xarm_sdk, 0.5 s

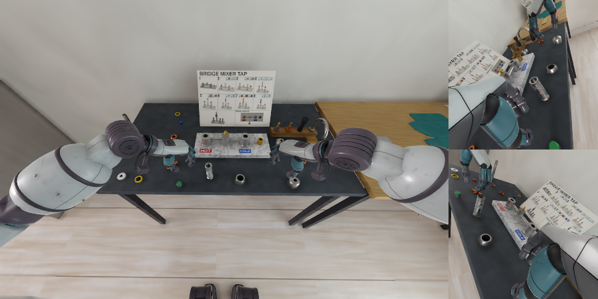R 524 -226 898, 1 0 -100, 83 55 1, 56, tips 22 20 153, 34 96 154, 9 96 154. L 541 182 874, 1 0 -100, -60 80 0, 36, tips 21 -30 153, 34 -86 155, 9 -86 155. Base. Head 1 52. Camera 203 1 1408, 62 1 -78, 2 -100 0
right.set_servo_cartesian([524.3, -226.3, 898.3, 179.4, 0.2, 123.6])
right.set_gripper_position(398)
right.move_thumb(21.6, 20.0, 153.5)
right.move_index(33.6, 96.1, 154.5)
right.move_middle(9.2, 96.3, 154.3)
left.set_servo_cartesian([540.9, 182.2, 873.8, -179.8, 0.7, -142.8])
left.set_gripper_position(258)
left.move_thumb(21.2, -29.9, 153.1)
left.move_index(33.5, -86.3, 154.7)
left.move_middle(9.4, -86.4, 154.7)
base.move(0.0, 0.0, 0.0)
head.move(1.0, 51.6)

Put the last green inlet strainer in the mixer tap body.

right.set_servo_cartesian([524.3, -226.3, 898.5, 179.5, 0.3, 123.6])
right.set_gripper_position(396)
right.move_thumb(21.7, 20.1, 153.5)
right.move_index(33.6, 96.3, 154.5)
right.move_middle(9.1, 97.0, 154.5)
left.set_servo_cartesian([492.6, 204.1, 846.0, -179.6, 0.1, -155.7])
left.set_gripper_position(257)
left.move_thumb(21.4, -30.3, 153.1)
left.move_index(33.5, -85.9, 154.7)
left.move_middle(9.3, -86.0, 154.7)
base.move(0.1, -0.1, 0.0)
